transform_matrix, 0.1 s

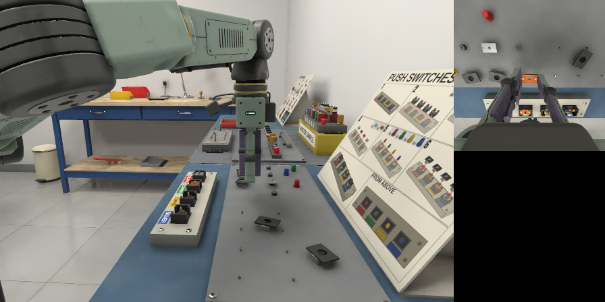R 697 -14 63, 1 0 -100, -27 -96 0, 29. Base. Camera 541 -551 246, 19 95 -25, 98 -20 0
matrix: 0.963 -0.269 0.011 0.697 -0.269 -0.963 -0.002 -0.014 0.011 -0.001 -1.000 0.063; gripper: 0.029
base: 0.000 0.000 0.000

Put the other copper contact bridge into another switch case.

matrix: 0.963 -0.269 0.000 0.640 -0.269 -0.963 0.000 -0.023 0.000 0.000 -1.000 0.062; gripper: 0.017
